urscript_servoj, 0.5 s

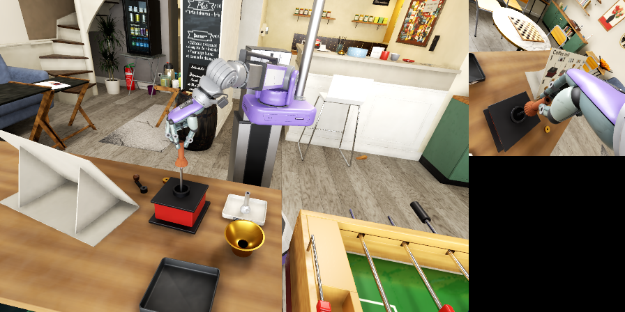R joints 35 98 106 -27 -73 48, 555 -444 272, 0 0 -100, 15 -99 0, 8, tips 15 36 121, 24 59 122, 7 60 122, -8 28 66, -17 31 57. Torso joints 710. Base. Camera 1230 -431 612, -85 19 -48, 16 98 10
servoj([0.6182, 1.7143, 0.106, -0.4697, -1.2656, 0.8390])
rq_move(232)
set_thumb([0.015, 0.036, 0.121])
set_index([0.024, 0.059, 0.122])
set_middle([0.007, 0.060, 0.122])
set_ring([-0.008, 0.028, 0.066])
set_little([-0.017, 0.031, 0.057])
set_torso([0.710])
set_base([0.000, 0.000, 0.0000])

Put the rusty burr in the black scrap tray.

servoj([0.5786, 1.7198, 0.142, -0.4386, -1.2424, 0.7723])
rq_move(255)
set_thumb([0.017, 0.053, 0.114])
set_index([0.022, 0.049, 0.119])
set_middle([0.006, 0.051, 0.119])
set_ring([-0.008, 0.029, 0.064])
